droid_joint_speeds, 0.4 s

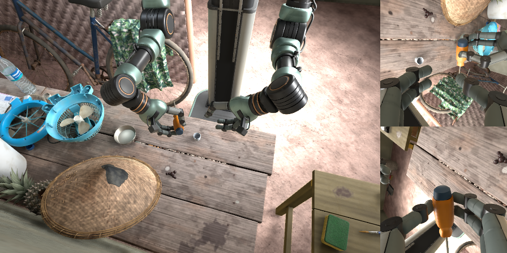R joints 25 -7 74 29 -106 67, 510 -59 882, -17 54 -82, 48 -68 -55, 23, tips 0 -20 144, 12 19 146, -12 20 146. L joints 12 -2 95 44 -102 102, 480 60 925, 0 -71 -71, 0 -71 71, 36, tips 0 27 145, 12 -25 147, -12 -26 147. Torso joints 786. Camera 856 131 1497, -49 -21 -85, -28 96 -7

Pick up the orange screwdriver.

[0.09, -0.08, -0.31, 0.27, 0.35, 0.91, 0.94, 0.000, 0.000, 0.000, 0.000, 0.000, 0.000, 0.000, 0.000, 0.000, -0.01, -0.05, -0.04, -0.06, 0.03, -0.04, 0.71, 0.000, 0.000, 0.000, 0.000, 0.000, 0.000, 0.000, 0.000, 0.000, 0.000]
